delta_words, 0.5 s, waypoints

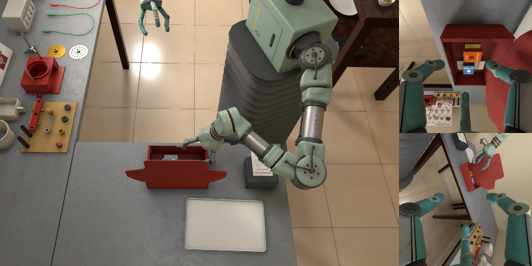R -142 962 1002, 24 47 -85, -74 -48 -47, 89, tips 0 -53 147, 45 26 147, -45 26 147. L 32 1087 511, -41 91 0, 47 21 -86, 88, tips 0 52 147, 45 -26 147, -45 -26 147. Base. Camera 1236, 3 88 47, 100 -4 0

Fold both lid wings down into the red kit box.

R right 1 up 1 near 1 open 1t500500500i500500500m500500500 L near 2 tipaway 0 open 1t500500500i500500500m500500500 B509475540
